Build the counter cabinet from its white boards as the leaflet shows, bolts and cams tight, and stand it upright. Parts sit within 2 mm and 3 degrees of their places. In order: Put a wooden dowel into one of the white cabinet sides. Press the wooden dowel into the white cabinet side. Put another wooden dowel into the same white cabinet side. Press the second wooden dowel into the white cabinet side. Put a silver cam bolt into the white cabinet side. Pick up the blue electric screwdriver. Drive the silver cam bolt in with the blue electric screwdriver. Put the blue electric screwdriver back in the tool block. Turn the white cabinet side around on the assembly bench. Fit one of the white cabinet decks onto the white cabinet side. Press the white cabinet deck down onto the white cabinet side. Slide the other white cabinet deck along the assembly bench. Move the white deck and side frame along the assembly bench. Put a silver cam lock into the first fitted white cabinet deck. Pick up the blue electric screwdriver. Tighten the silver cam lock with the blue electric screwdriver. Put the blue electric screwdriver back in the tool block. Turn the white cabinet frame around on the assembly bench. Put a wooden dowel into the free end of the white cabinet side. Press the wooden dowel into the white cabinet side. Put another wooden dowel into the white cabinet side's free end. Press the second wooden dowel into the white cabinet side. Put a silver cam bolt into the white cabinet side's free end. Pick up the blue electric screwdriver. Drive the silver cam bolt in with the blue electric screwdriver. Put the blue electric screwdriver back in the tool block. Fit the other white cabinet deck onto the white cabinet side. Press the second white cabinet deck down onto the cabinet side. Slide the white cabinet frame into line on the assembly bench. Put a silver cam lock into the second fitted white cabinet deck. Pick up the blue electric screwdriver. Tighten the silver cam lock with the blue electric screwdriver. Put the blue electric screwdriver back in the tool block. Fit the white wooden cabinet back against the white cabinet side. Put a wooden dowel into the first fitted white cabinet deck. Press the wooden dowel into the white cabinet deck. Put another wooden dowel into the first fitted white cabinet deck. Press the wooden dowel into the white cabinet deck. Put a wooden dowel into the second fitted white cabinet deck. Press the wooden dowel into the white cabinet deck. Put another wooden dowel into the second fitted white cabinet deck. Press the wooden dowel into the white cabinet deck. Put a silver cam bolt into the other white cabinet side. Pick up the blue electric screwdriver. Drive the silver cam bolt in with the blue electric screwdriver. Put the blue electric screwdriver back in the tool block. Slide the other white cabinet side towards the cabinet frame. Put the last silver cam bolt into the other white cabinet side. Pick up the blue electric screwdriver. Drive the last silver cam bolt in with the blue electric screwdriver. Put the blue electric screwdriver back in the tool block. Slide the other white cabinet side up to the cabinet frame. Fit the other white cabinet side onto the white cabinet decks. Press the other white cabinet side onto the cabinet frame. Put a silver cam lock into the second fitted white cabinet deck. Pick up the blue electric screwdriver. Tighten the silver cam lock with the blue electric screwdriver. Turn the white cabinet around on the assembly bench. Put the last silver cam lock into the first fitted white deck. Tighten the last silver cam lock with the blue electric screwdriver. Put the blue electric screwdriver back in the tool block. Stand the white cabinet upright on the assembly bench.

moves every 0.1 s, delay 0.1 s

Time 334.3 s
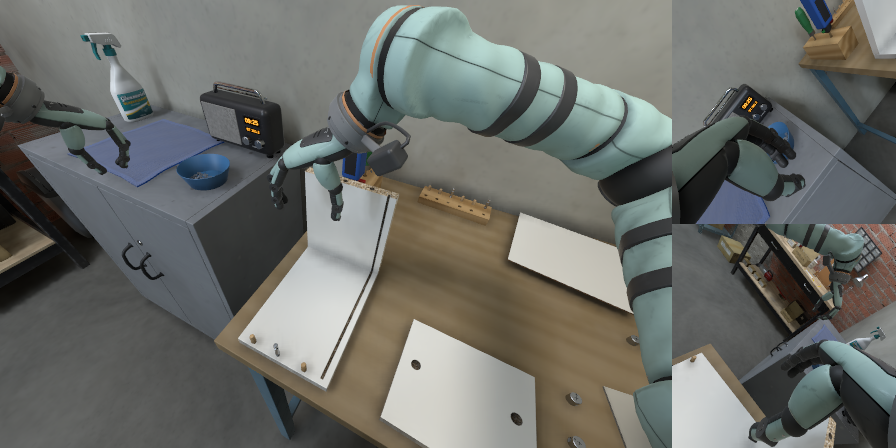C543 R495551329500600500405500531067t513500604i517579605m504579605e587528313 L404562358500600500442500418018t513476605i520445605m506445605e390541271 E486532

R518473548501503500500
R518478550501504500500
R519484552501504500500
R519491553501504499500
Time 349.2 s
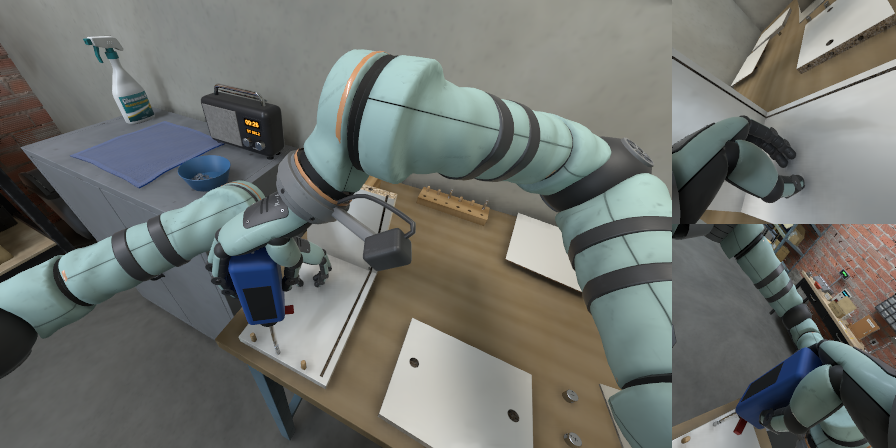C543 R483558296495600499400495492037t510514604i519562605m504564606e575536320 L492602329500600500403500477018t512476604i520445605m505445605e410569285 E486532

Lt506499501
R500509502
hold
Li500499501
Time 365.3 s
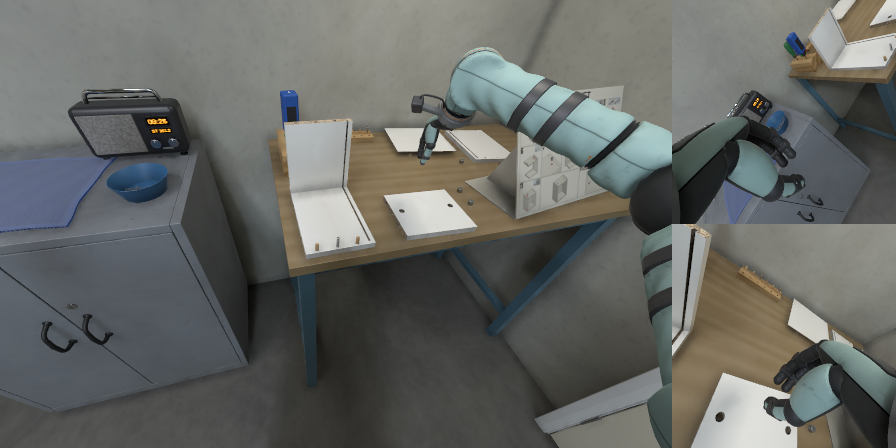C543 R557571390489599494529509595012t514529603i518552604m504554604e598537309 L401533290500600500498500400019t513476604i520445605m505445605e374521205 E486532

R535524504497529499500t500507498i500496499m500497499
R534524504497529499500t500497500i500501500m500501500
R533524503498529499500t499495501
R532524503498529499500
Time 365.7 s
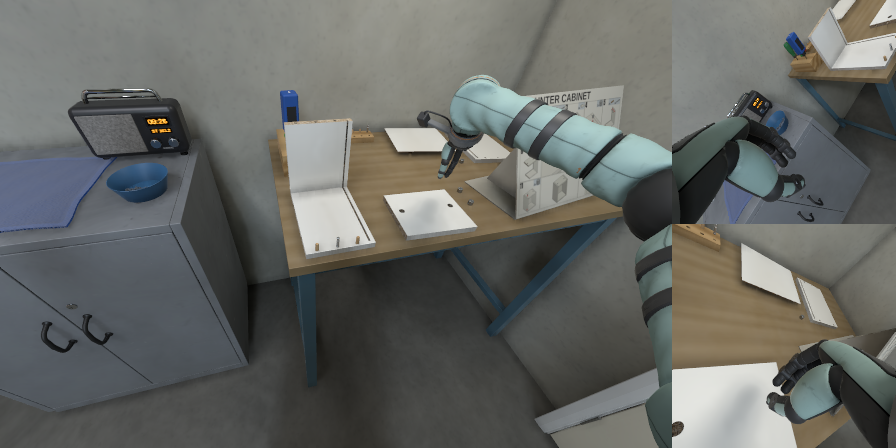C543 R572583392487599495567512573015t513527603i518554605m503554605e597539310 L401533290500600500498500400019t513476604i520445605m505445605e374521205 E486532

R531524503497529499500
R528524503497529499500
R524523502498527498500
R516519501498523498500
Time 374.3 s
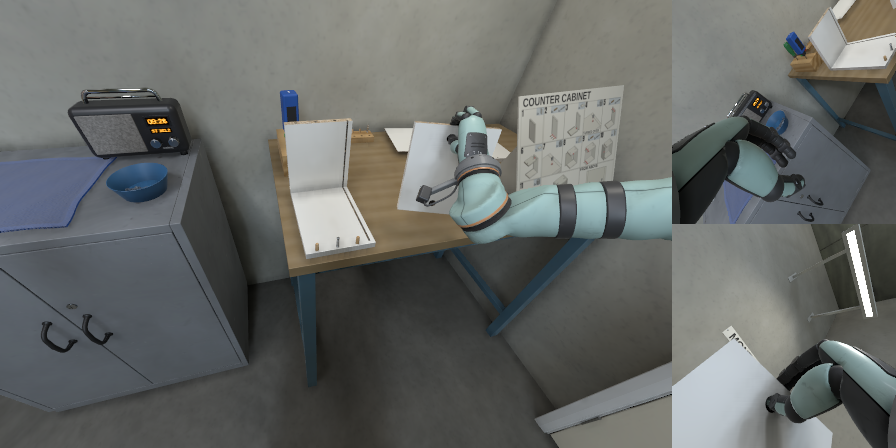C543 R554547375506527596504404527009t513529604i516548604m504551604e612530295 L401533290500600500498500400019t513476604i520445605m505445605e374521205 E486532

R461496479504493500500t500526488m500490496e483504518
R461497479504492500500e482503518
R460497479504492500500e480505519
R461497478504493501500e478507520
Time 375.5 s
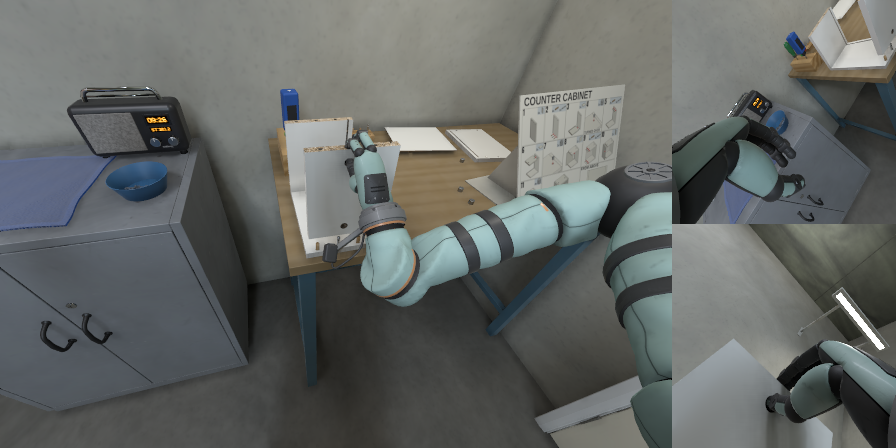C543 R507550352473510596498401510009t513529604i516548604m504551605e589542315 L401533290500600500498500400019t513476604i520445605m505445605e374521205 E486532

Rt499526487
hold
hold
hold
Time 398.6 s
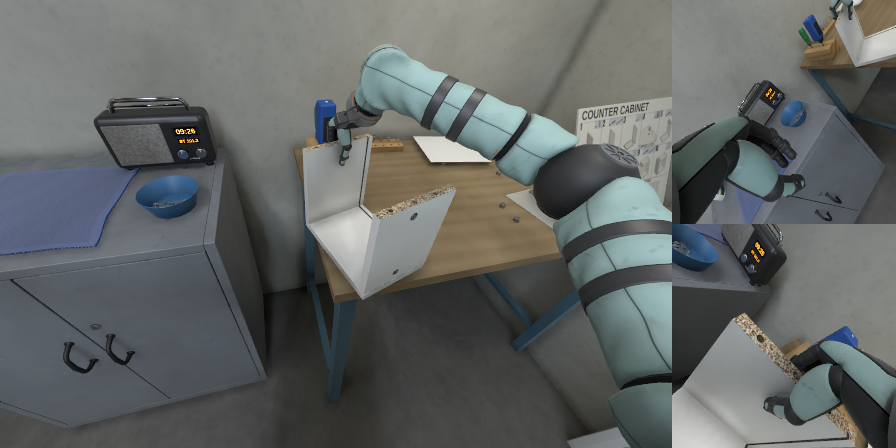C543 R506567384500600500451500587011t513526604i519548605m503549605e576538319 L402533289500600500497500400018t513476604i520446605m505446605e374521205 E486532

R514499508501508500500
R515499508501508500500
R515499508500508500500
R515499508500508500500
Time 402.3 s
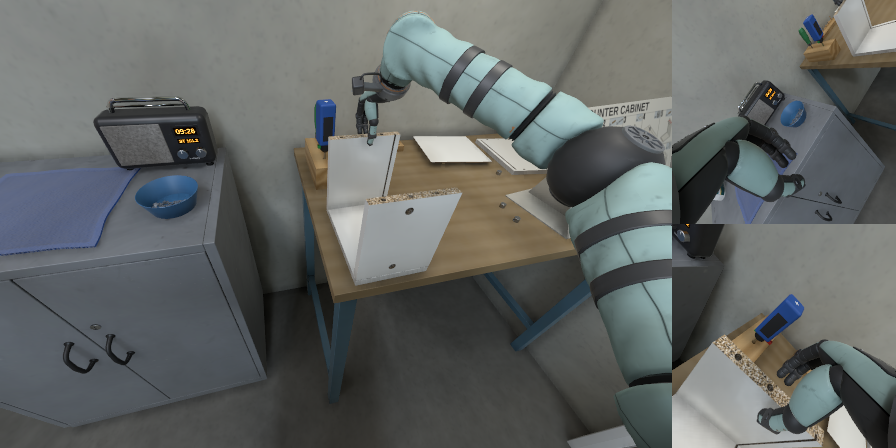C543 R519555393500600500476500597040t513513604i517565605m503566605e574531318 L402533289500600500497500400018t513476604i520446605m505446605e374521205 E486532

R501483499
hold
R501496498
hold
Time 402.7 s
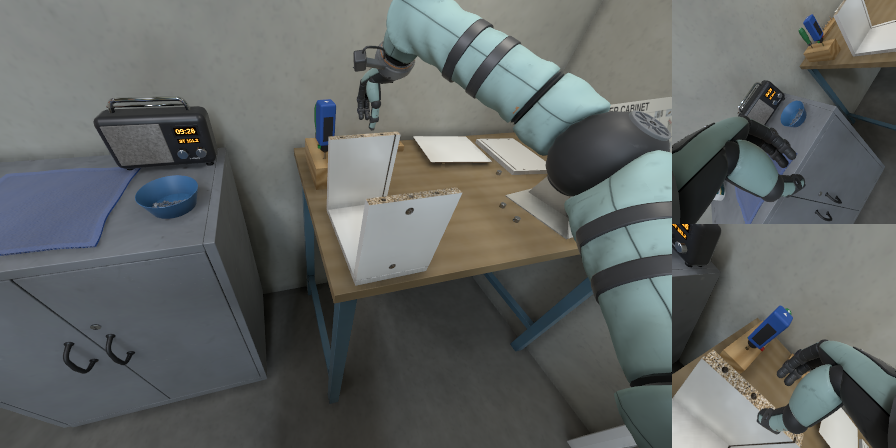C543 R519550393500600500476500597040t513513604i517565605m503566605e573529318 L402533289500600500497500400018t513476604i520446605m505446605e374521205 E486532

hold
R501493490500498500500t500503500i500497500m500497500
R501488478500496500500t500508500i500492500m500491500e513491495
R501487465500495500500t500502500i500498500m500499500
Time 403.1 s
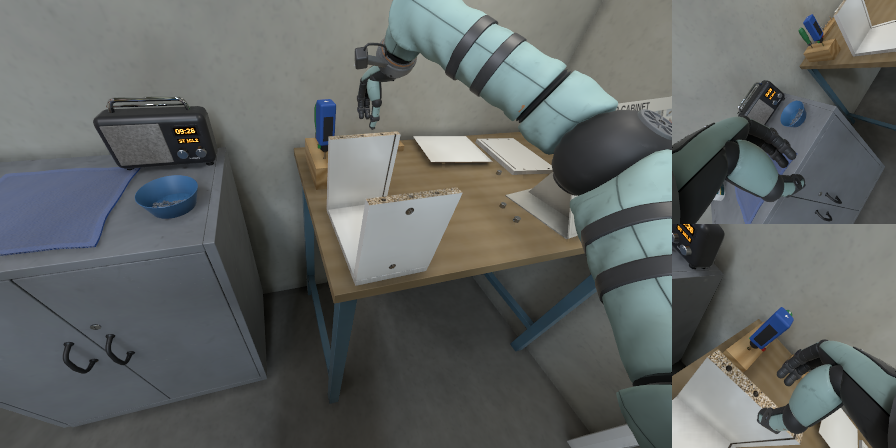C543 R519547388500600500473500596035t513515604i517563605m503563606e577527316 L402533289500600500497500400018t513476604i520446605m505446605e374521205 E486532

R501490455500494500500t501508499i500495499m500497499
R501493449500494500500t500502500i500497500m500496500
R501495447499494500500t500503500i500496500
R501496446499494500500t500502500m500495500
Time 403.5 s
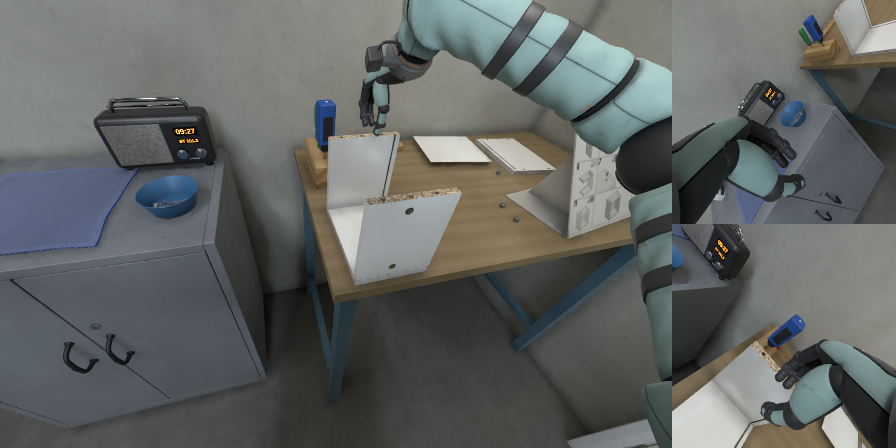C543 R519545368500600501465499594026t513520604i517558605m503558605e589524311 L402533289500600500497500400018t513476604i520446605m505446605e374521205 E486532

R500498445499493500500t500503501i500497501m500497500
R500502445499493500500t500503500i500497500
R501506448498493500500t500505499i500496499m500497499
R501510460498494500500t500502500i500499500m500499500
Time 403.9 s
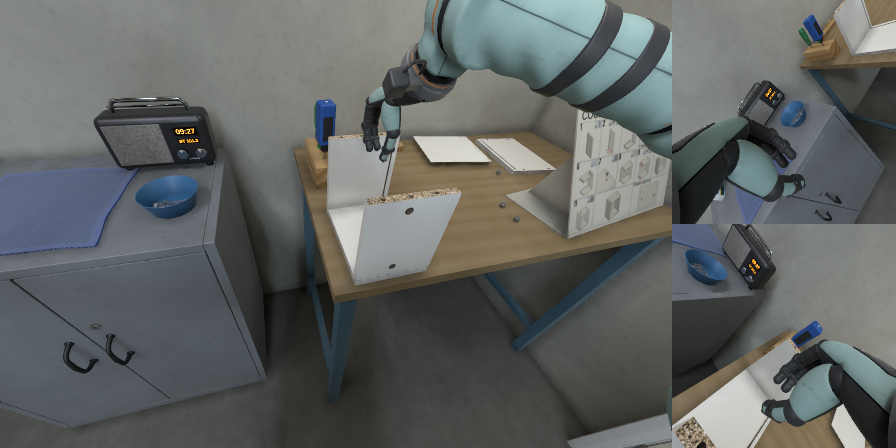C543 R519546345500600501455499590019t513523604i517554605m503555605e599522304 L402533290500600500497500400018t513476604i520446605m505446605e374521205 E486532

R500513473499496500500
R500509486499497500500
R501502495
hold
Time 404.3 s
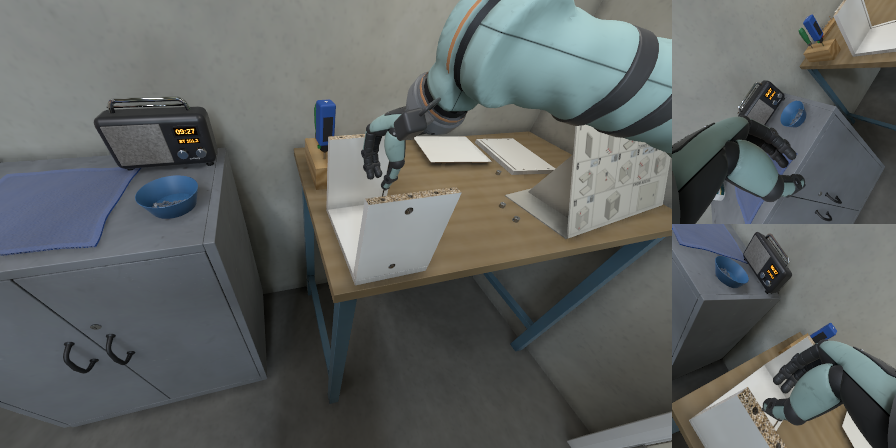C543 R519550338500600500451500587018t513524605i517555606m503554605e602522302 L402533290500600500497500400018t513476604i520446605m505446605e374521206 E486532

hold
R500502499
R500507499
R501511499
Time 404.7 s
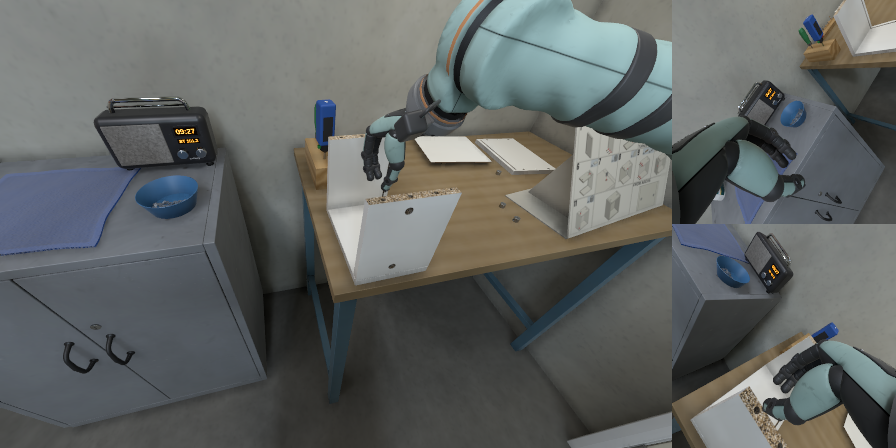C543 R519552338500600500451500587018t513524605i517555606m503554605e602523302 L402533290500600500497500400018t513476604i520446605m505446605e374521205 E486532

R501511499
R501508499
R501506499
R501505500
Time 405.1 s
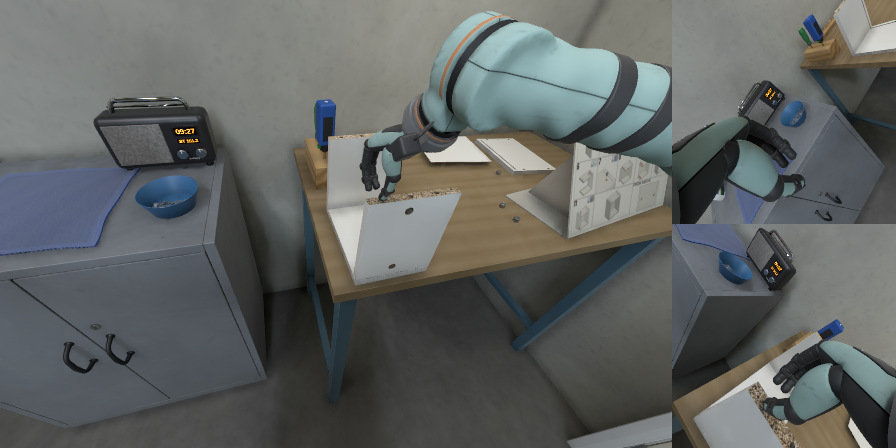C543 R519556338500600500451500587017t513525604i517555606m503554605e602525302 L402533290500600500497500400018t513476604i520446605m505446605e374521205 E486532

R500506500
R500508501t499498501
R501510501t500497501
R501511502t500496501
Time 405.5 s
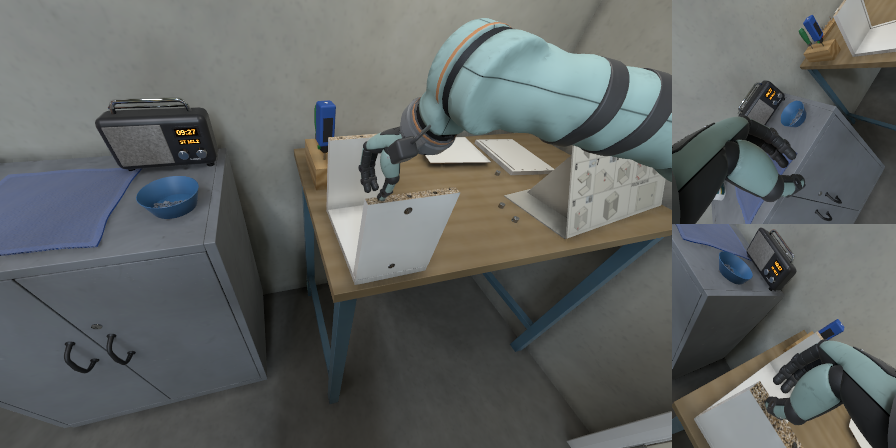C543 R518556339500600500451500587015t512527604i517555606m503554605e602525304 L402533290500600500497500400018t513476604i520446605m505446605e374521207 E486532

R501513502t500495501
R501514503
R502515503t500494502
Rt501494502
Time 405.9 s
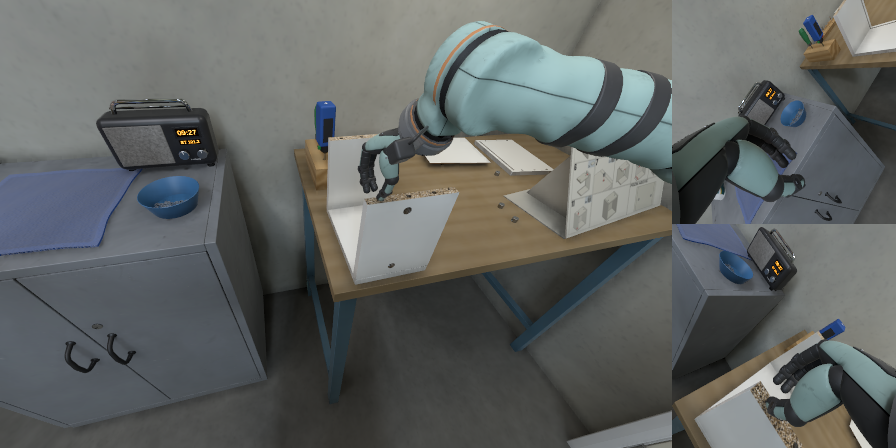C542 R518557340500600500451501587016t512527603i517555606m503554605e602526305 L402534290500600500497500400018t513476604i520446605m505446605e374521208 E486532

hold
Rt501493503
Rt501492503
hold
Rt500491503
hold
Rt500490503
hold
Rt501489502
R502513502
R502504501t501488502
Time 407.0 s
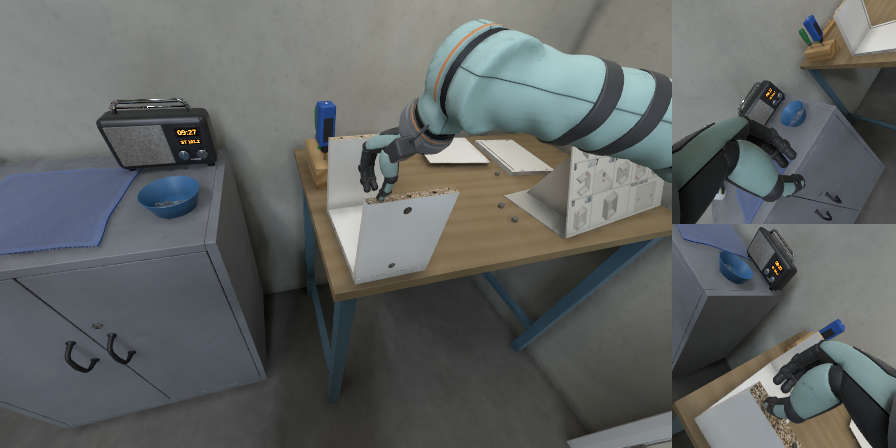C543 R518556339500600500451501587016t513526604i517555606m503554605e602526305 L402533290500600500497500400018t513476604i520446605m505446605e374521208 E486532

R502493500
R502482499t500489502
R502476496
R502482494t499503499
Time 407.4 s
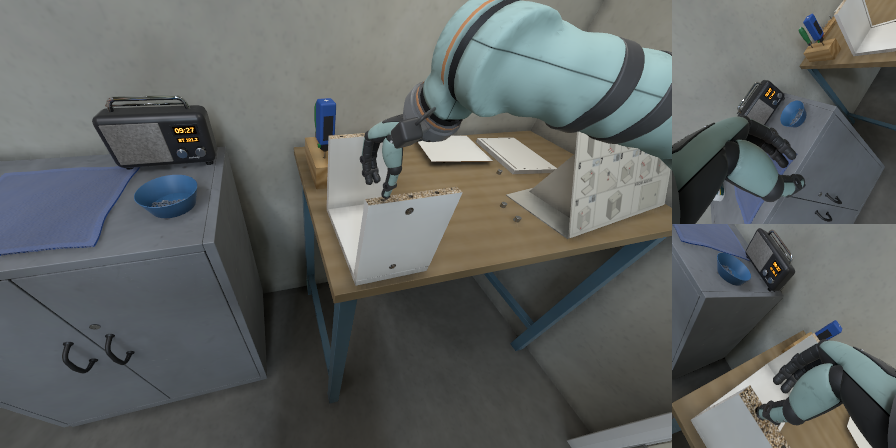C543 R519550338500600499451501587027t514515606i517555606m503554605e602522301 L402533289500600500497500400018t513476604i520446605m505446605e374521205 E486532

R501492496t499508498
Rt499509498
hold
hold
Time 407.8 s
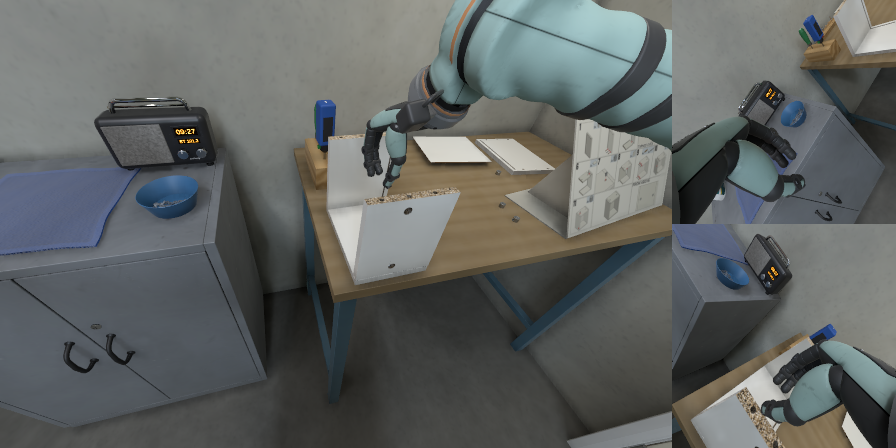C543 R519549338500600500451500587019t513523605i517555606m503554605e601522302 L402533290500600500497500400018t513476604i520446605m505446605e374521206 E486532

hold
hold
R501500499
hold
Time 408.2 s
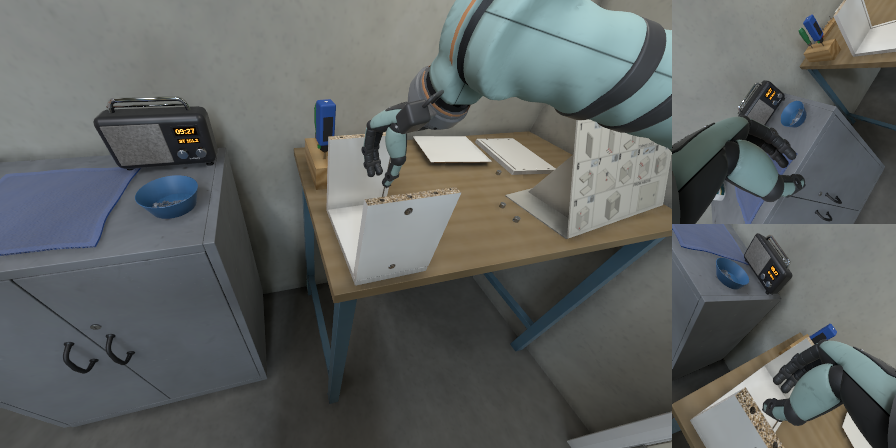C543 R519549338500600500451500587018t513524605i517555606m503554605e601522302 L402533290500600500497500400018t513476604i520446605m505446605e374521205 E486532

hold
hold
hold
B500499503
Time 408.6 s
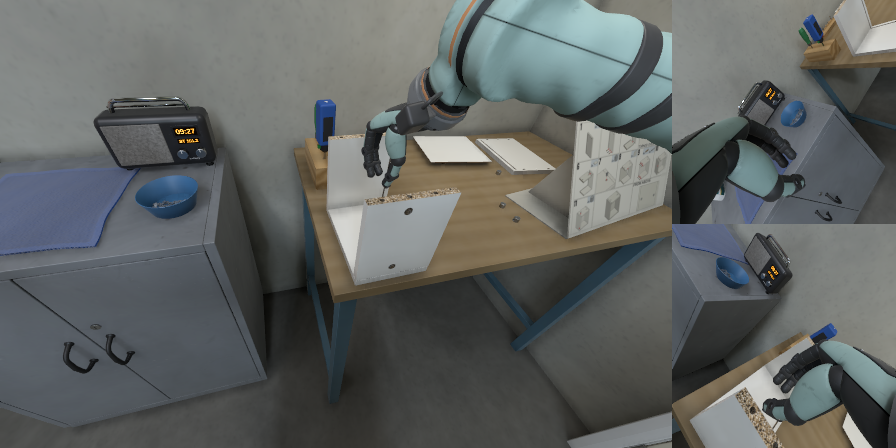C543 R519549338500600500451500587018t513524605i517555606m503554605e601522302 L402533290500600500497500400018t513476604i520446605m505446605e374521205 E486532

B500494511
B500486523
B500479536
B500473546
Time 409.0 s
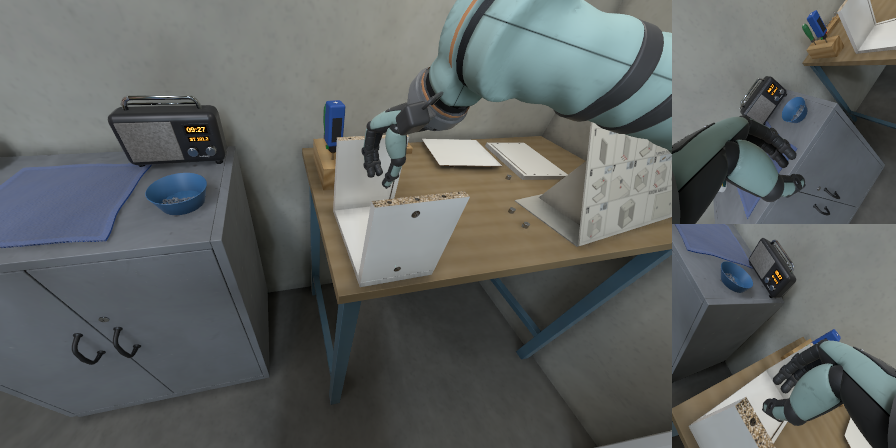C543 R519549338501600500451500587018t513524605i517555606m503554605e603522302 L402533290500600500497500400018t513476604i520446605m505446605e375521206 E486532

B501468555
B501463564
B501459570
B501457573
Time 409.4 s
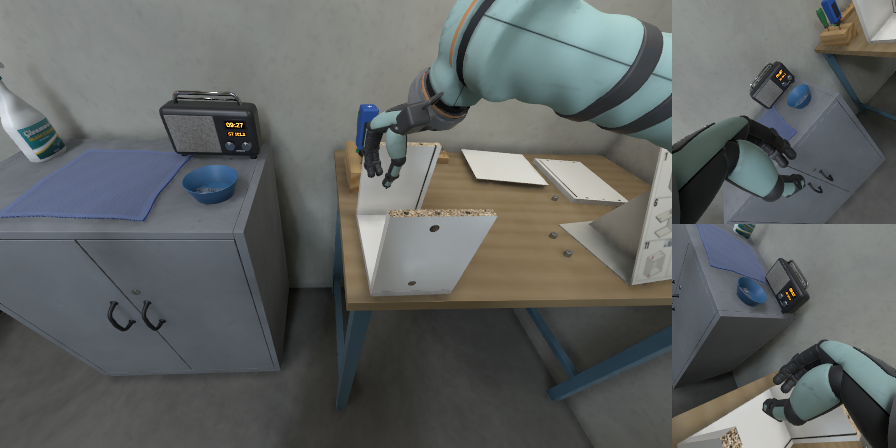C543 R519549338500600500451500587018t513524605i517555606m503554605e602522302 L402533290500600500497500400018t513476604i520446605m505446605e374521206 E486532

B502456575
B502456576
B501458573
B501461569
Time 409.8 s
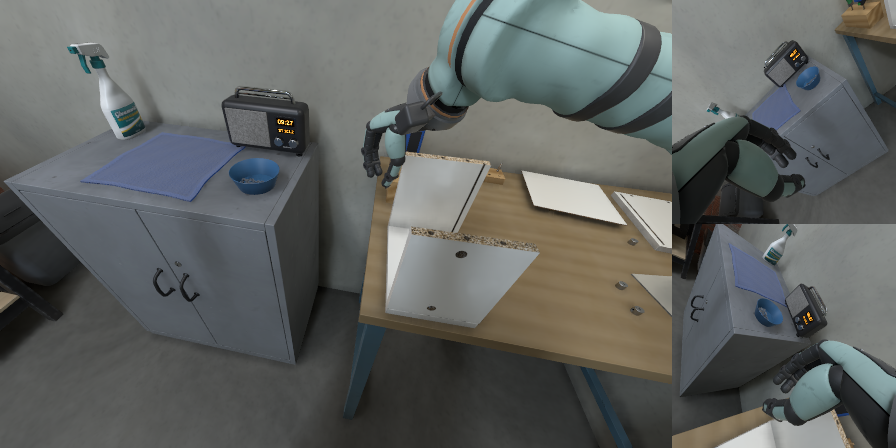C543 R519549338500600500451500587018t513524605i517555606m503554605e601522302 L402533290500600500497500400018t513476604i520446605m505446605e373521206 E486532

B501464563
B501468555
B500474545
L499499499 B500480534
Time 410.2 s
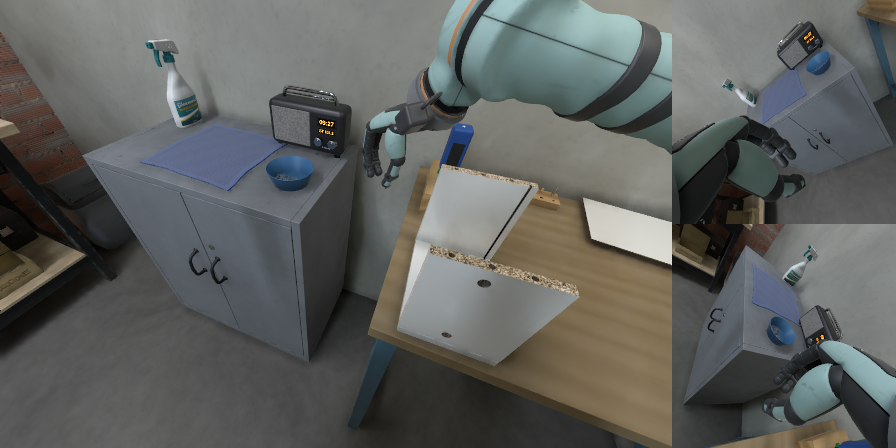C543 R519549338500600500451500587018t513524605i517555606m503554605e601522302 L402533290500600500497500400018t513476604i520446605m505446605e373521205 E486532

R498498498 B500487523
B500494511
hold
hold
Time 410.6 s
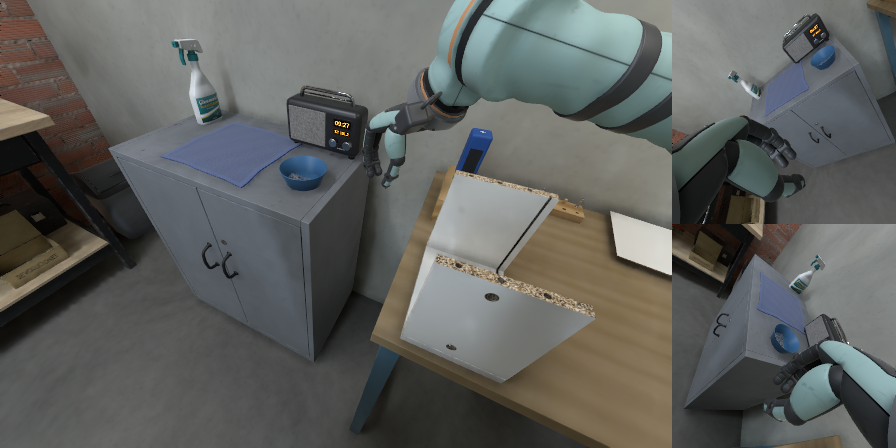C543 R519549338500600500451500587018t513524605i517555606m503554605e601522302 L402533290500600500497500400018t513476604i520446605m505446605e374521205 E486532

hold
hold
hold
E495500
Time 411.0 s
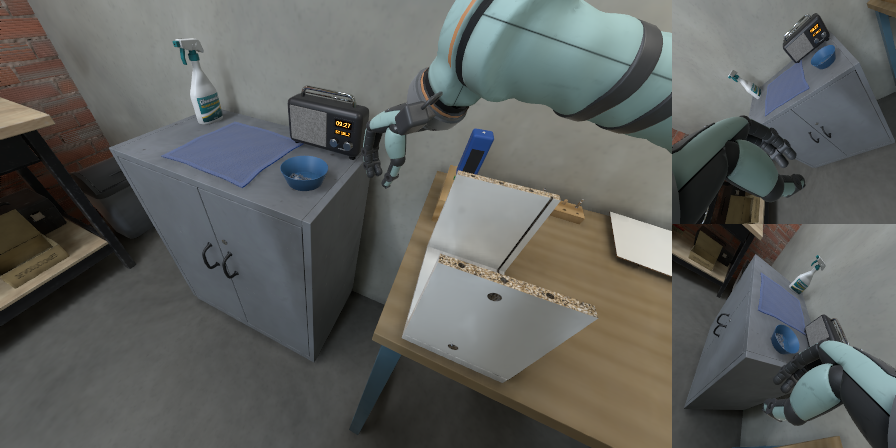C543 R519549338500600500451500587018t513524605i517555606m503554605e601522302 L402533290500600500497500400018t513476604i520446605m505446605e374521205 E486532

E476500
E446501
E412501
E384501
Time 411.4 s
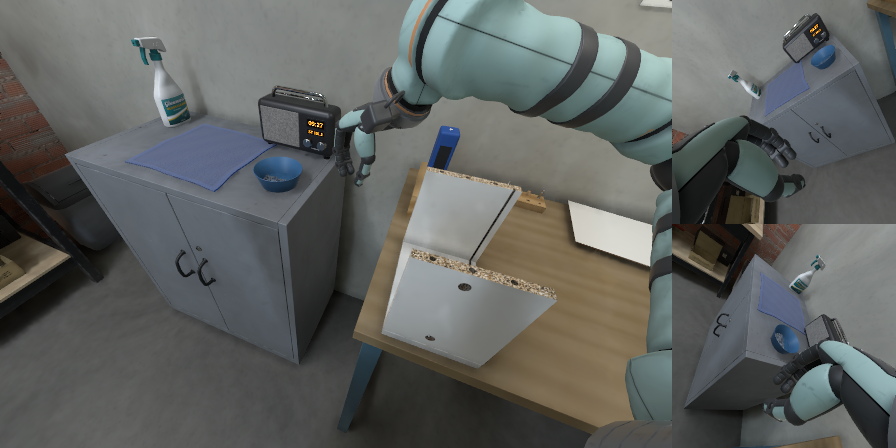C542 R499549340500600500436500577018t513524605i517555606m503554605e587522320 L393533270500600500516500401018t513476604i520446605m505446605e381521183 E475532

E368501
E366501
E378501
E403501
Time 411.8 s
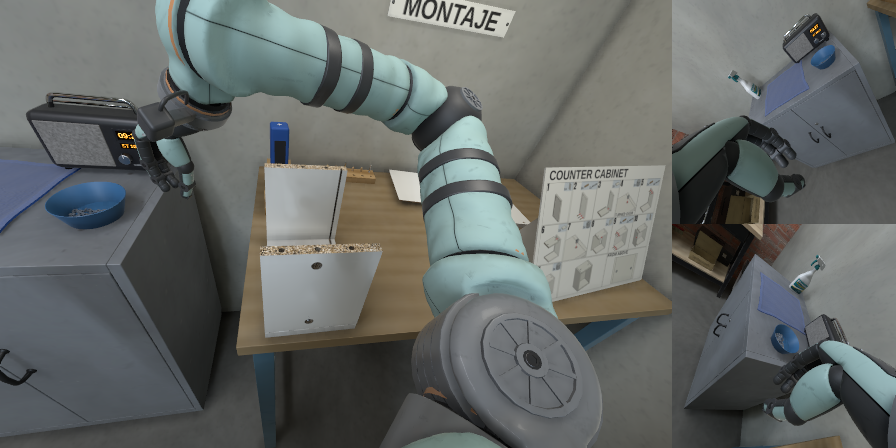C538 R442550322500600500405500531018t513524605i517555606m503554605e527523353 L389534207500600500566500425018t513476604i520446605m505446605e427522127 E443533

E438501
hold
hold
hold
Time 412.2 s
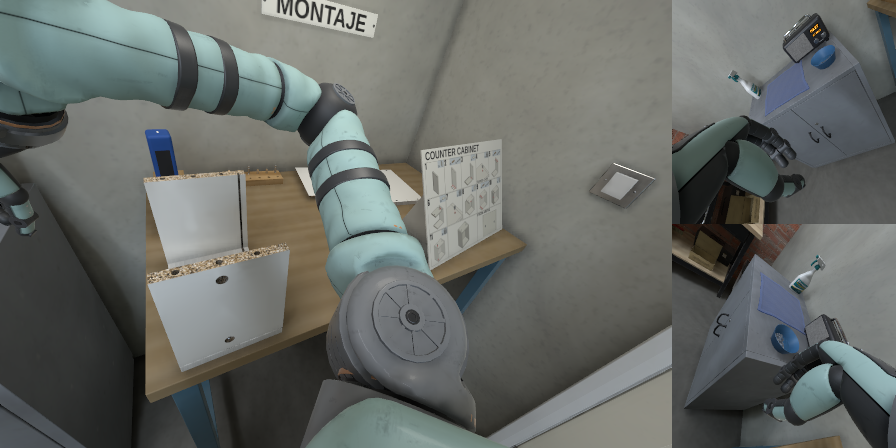C536 R424551308500600500400500510018t513524605i517555606m503554605e501524356 L398535184500600500581500441018t513476604i520446605m505446605e451523114 E431533

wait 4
Rt500498500i501503500m500502500
Rt500489502i501513502m500509502
Rt500476501i502524501m501521502
Rt500472499i502527499m502526501
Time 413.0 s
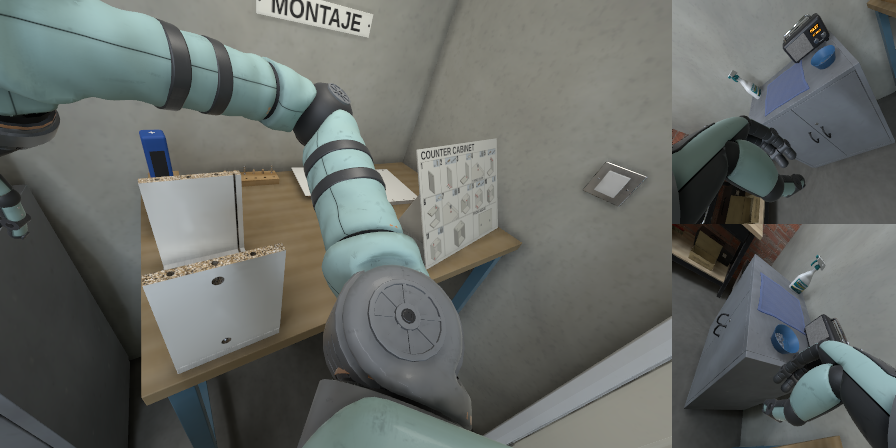C536 R424551308500600500400500509030t513519606i518562607m503559606e500524356 L398535184500600500581500441018t513476604i520446605m505446605e451523113 E430533

Rt500478498i502522497m502526499
Rt500484497i501513497m501518497
Rm501510498
hold
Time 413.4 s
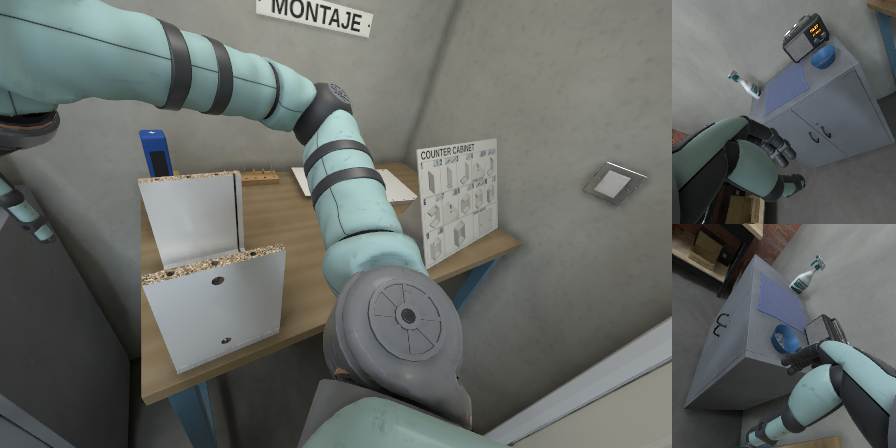C536 R424551308500600500400500509081t513492604i520588605m505587606e500524356 L398535184500600500581500441018t513476604i520446605m505446605e451523113 E430533

hold
R501498501502505504500t500505501i500497501m500498500
R500496504505511508500t500511501i500489501m500493500
R499494512507517511500t500516501i500485501m500488500
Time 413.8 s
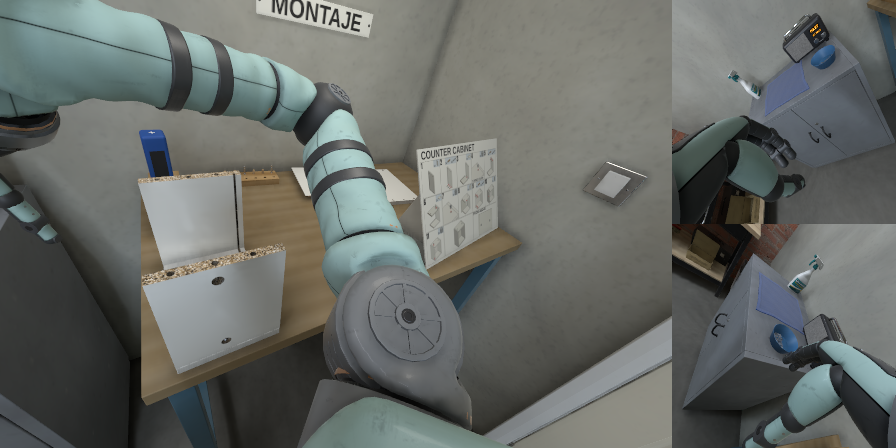C536 R424551308496600503401496515081t513492604i520587605m506589605e500523355 L398535184500600500581500441018t513476604i520446605m505446605e451523113 E430533

R497492520508521514500t500513500i500487500m500488500
R496490529507524516500t500512500i500489500m500488500
R496488537505524516500t500512500i500488500m500488500
R499489545503525516500t500514500i500488500m500488500
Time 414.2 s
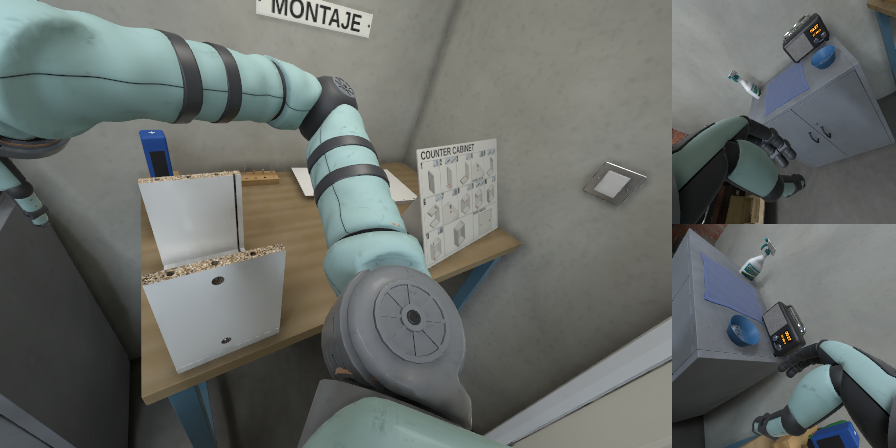C536 R421547319479596517414473544052t513508604i520571605m505574605e503521356 L398535184500600500581500441018t513476604i520446605m505446605e451523114 E430533

R503489551501525515500t500506500i500490500m500488500
R508490555499525514500t500503500m500493500
R514492558498524513500t500503500i500497500m500495500
R519495558496523511500m500496500
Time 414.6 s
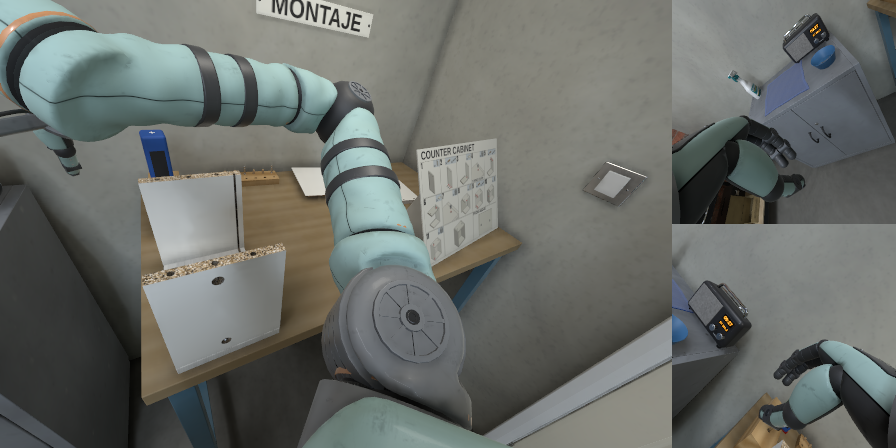C536 R422543341466590527443458571032t513517605i520560605m505562605e512523358 L398535184500600500581500441018t513476604i520446605m505446605e451523113 E430533

R524497556495522510500t500503499i500497499m500498499
R528499555494521508500t501515496i499492498m500492497
R532501552493520507500t500501500i499500500m500499500
R535503550493519505500i500502501
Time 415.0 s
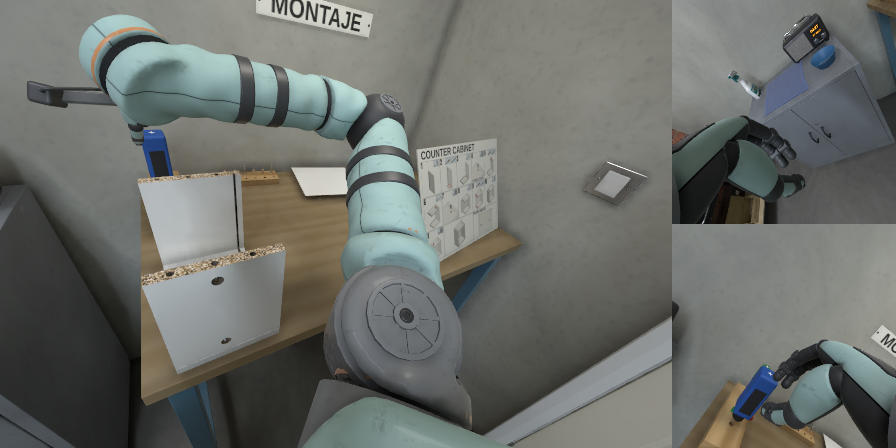C536 R433542366463588531475459588018t513525603i520555604m505557604e526525359 L398535184500600500581500441018t513476604i520446605m505446605e451523113 E430533

R537504548493517504500
R540505546492517503500
R542507543492516502500
R544509540492515501500t500499500
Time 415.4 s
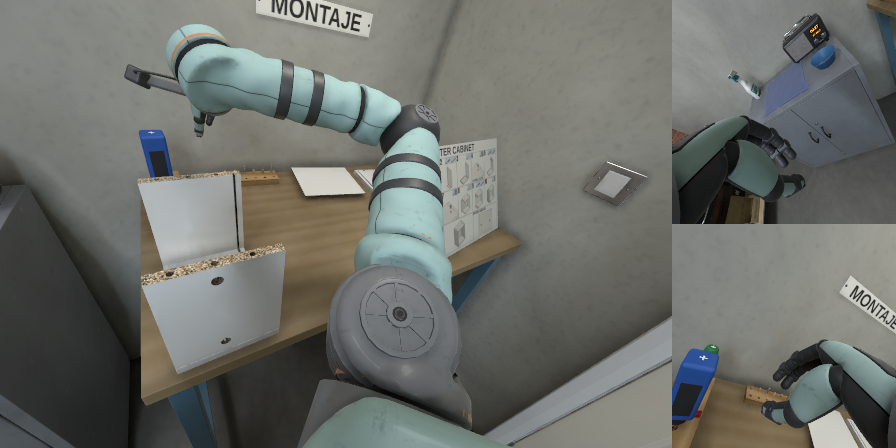C536 R449545387466589529502469595025t513521604i520558606m505558605e539526357 L398535184500600500581500441018t513476604i520446605m505446605e451523113 E430533

R545510539493515500500
R546512537493514499500
R547513535493513499500
R548514533493513498500e517503494
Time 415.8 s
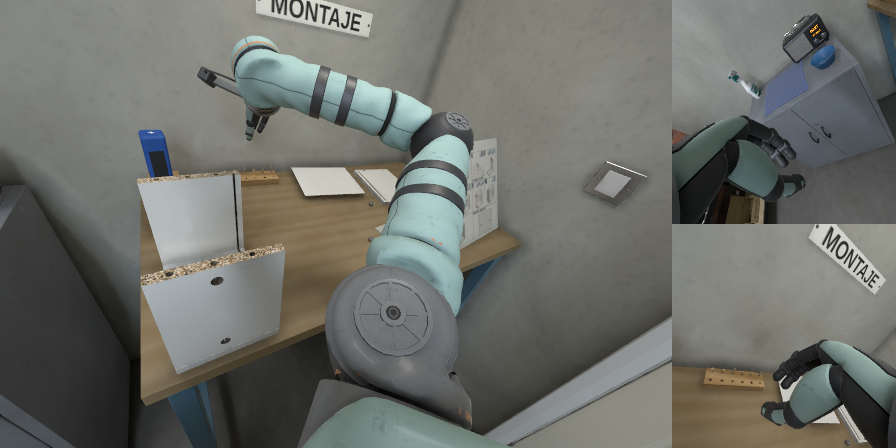C536 R469551404472592526522480596026t513520604i520558606m505558605e550525353 L398535184500600500581500441018t513476604i520446605m505446605e451523113 E430533

R548515531493513498500
R549516530494512497500
R550517529494512497500
R549518527494511497500
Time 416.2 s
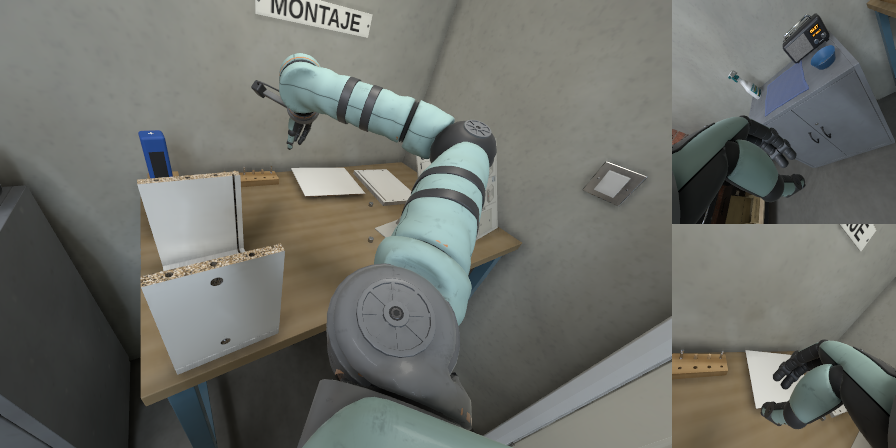C536 R490559418479596520539489591026t513520604i520558606m505558605e556526350 L397535184500600500581500441018t513476604i520446605m505446605e451523113 E430533

R550519525494511496500
R550520524494511495500
R550522523495510495500
R550524522496509495500e499504502
